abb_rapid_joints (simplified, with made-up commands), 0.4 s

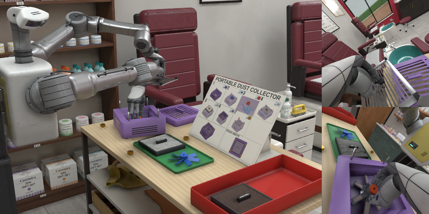R joints 96 5 -98 38 -60 111 15, 573 79 64, 1 -1 -100, -82 -57 0, 31, tips 15 27 134, 25 74 136, 7 74 135, -11 44 68. L joints 108 52 -106 71 -94 60 -116, 780 220 203, 0 0 -100, -94 -34 0, 7, tips 16 -37 134, 25 -60 135, 7 -59 134, -11 -47 60. Torso joints 645. Base. Camera -277 -1427 669, 52 80 -31, 84 -55 -1
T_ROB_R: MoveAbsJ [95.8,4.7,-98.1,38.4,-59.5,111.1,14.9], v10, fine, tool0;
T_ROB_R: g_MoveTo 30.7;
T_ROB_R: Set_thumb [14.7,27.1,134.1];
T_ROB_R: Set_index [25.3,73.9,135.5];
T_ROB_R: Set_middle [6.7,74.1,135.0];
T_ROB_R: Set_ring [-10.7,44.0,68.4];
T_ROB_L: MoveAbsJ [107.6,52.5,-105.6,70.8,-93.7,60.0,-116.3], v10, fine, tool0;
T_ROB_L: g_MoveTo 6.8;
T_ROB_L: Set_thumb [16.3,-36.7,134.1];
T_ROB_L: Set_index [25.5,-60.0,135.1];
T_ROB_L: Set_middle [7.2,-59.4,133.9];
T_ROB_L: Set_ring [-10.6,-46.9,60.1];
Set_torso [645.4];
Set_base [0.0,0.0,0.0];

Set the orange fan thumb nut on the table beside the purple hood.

T_ROB_R: MoveAbsJ [89.0,16.3,-91.2,49.3,-46.6,92.8,59.9], v150, fine, tool0;
T_ROB_R: g_MoveTo 20.0;
T_ROB_R: Set_thumb [15.7,32.1,134.1];
T_ROB_R: Set_index [25.3,67.2,135.6];
T_ROB_R: Set_middle [6.7,67.5,135.6];
T_ROB_R: Set_ring [-10.7,43.6,70.4];
T_ROB_L: MoveAbsJ [107.6,52.5,-105.6,70.9,-93.7,60.0,-116.3], v10, fine, tool0;
T_ROB_L: g_MoveTo 0.0;
T_ROB_L: Set_thumb [10.3,-56.7,127.0];
T_ROB_L: Set_index [23.9,-52.1,132.1];
T_ROB_L: Set_middle [6.2,-49.3,128.4];
T_ROB_L: Set_ring [-10.6,-46.3,60.2];
Set_base [-0.1,0.1,0.0];
